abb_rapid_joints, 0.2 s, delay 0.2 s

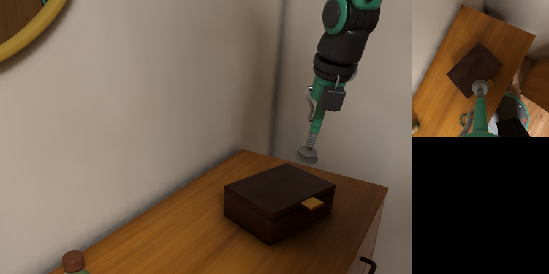R joints -9 51 18 87 1 10 -159, 563 81 963, 23 4 -97, -21 -97 -9, 40. Torso joints 939. Camera -67 405 1263, 91 -18 -36, -19 -98 2
MoveAbsJ [-8.9,51.1,18.0,86.9,0.9,10.2,-159.1], vmax, fine, tool0;
g_MoveTo 40.0;
Set_torso [939.4];

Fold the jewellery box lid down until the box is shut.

Stop;
